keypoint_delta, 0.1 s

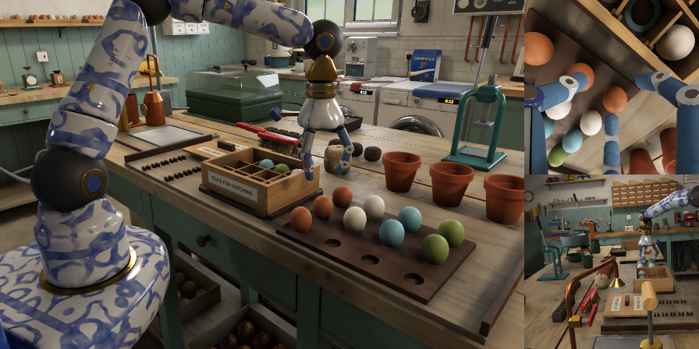R 114 275 736, 1 100 1, 59 -1 80, 58, tips 0 -37 147, 32 19 147, -32 18 147. Base. Camera 386, -1 36 93, 100 2 0

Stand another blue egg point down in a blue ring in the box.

R538505449501500492498501505t500500500i500500500m500500500 B500500500
